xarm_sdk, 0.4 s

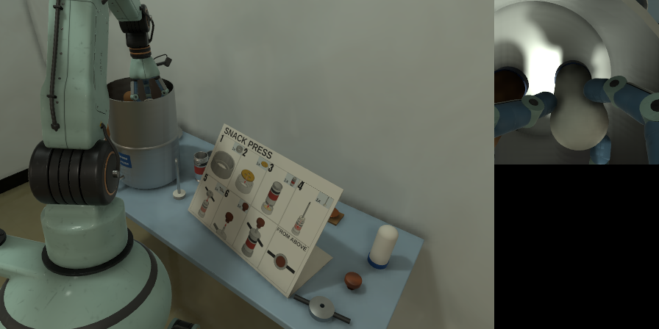R 447 108 281, -3 -7 -100, -85 -52 6, 45, tips 0 -27 144, 29 -1 144, -12 33 143. Base. Camera -447 -391 727, 81 16 -56, 22 -97 4
arm.set_servo_cartesian([447.0, 108.0, 281.2, 176.5, -2.8, -58.7])
arm.set_gripper_position(268)
arm.move_thumb(0.0, -27.5, 144.5)
arm.move_index(28.5, -1.0, 144.1)
arm.move_middle(-11.9, 33.0, 142.7)
base.move(0.0, 0.0, 0.0)

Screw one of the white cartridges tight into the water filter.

arm.set_servo_cartesian([445.1, 109.2, 282.5, 176.3, -3.0, -59.0])
arm.set_gripper_position(333)
arm.move_thumb(0.0, -34.2, 146.5)
arm.move_index(33.3, 18.9, 146.3)
arm.move_middle(-26.3, 23.7, 145.7)
base.move(0.2, 0.1, 0.0)
